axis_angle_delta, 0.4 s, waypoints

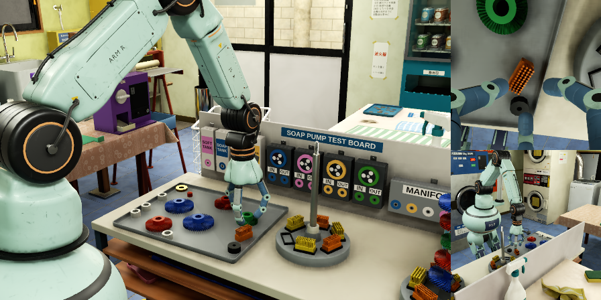R 459 -102 826, -2 -5 -100, -29 -96 5, 42, tips 0 -29 146, 25 15 147, -25 14 147. Base. Camera -434 -653 1359, 78 53 -33, 56 -83 -2

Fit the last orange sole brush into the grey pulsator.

position: 0.0 0.0 -3.8; rotation: -0.98 0.21 0.01 0.9; gripper: 4.2; thumb: 0.0 0.0 0.0; index: 0.0 0.0 0.0; middle: 0.0 0.0 0.0
base: 0.0 0.0 0.0
